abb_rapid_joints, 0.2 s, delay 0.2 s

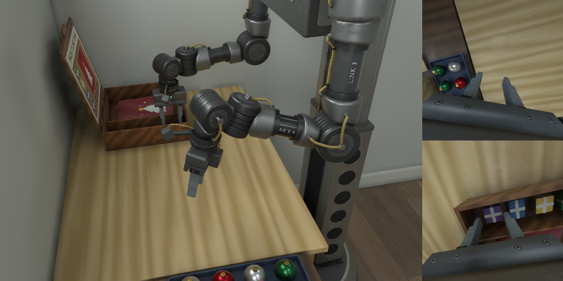R joints 1 -1 0 92 -22 -93 -66, 410 -221 826, 0 0 -100, 100 -4 0, 49. L joints -1 8 -8 117 23 -104 -42, 423 279 952, 21 0 -98, -49 -87 -10, 44. Torso joints 944. Base. Camera 545 1004 1610, -18 -79 -58, -97 24 -2
T_ROB_R: MoveAbsJ [0.6,-1.2,0.0,91.9,-22.2,-92.6,-65.8], vmax, fine, tool0;
T_ROB_R: g_MoveTo 48.5;
T_ROB_L: MoveAbsJ [-1.3,7.6,-8.4,117.3,22.6,-104.0,-41.9], vmax, fine, tool0;
T_ROB_L: g_MoveTo 44.5;
Set_torso [944.5];
Set_base [0.0,0.0,0.0];

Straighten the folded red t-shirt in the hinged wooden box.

T_ROB_R: MoveAbsJ [2.9,-3.6,3.9,96.5,-23.1,-100.2,-68.8], vmax, fine, tool0;
T_ROB_R: g_MoveTo 45.5;
T_ROB_L: MoveAbsJ [-1.1,7.6,-8.5,117.1,22.5,-104.0,-41.8], vmax, fine, tool0;
